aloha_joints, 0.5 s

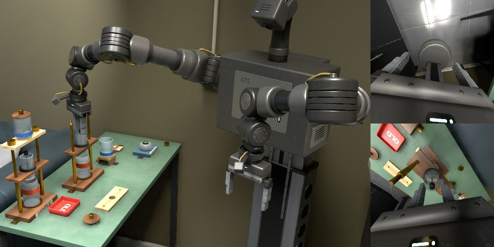R joints 111 16 109 93 64 19 -16, 414 -622 226, 0 0 -100, -8 -100 0, 36. L joints 110 18 -104 136 -71 7 -153, 365 129 234, 0 0 -100, 0 -100 0, 110. Torso joints 749. Base. Camera 1233 664 853, -69 -62 -37, -68 73 3
[1.911, 0.312, -1.822, 2.378, -1.238, 0.122, -2.665, 1.00, 1.941, 0.283, 1.897, 1.627, 1.114, 0.331, -0.277, 0.33, 0.749, 0.000, 0.000, 0.000]

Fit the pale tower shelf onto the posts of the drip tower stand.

[1.910, 0.316, -1.824, 2.378, -1.238, 0.121, -2.670, 1.00, 2.003, 0.192, 1.842, 1.713, 1.151, 0.370, -0.302, 0.33, 0.749, 0.000, 0.000, 0.000]
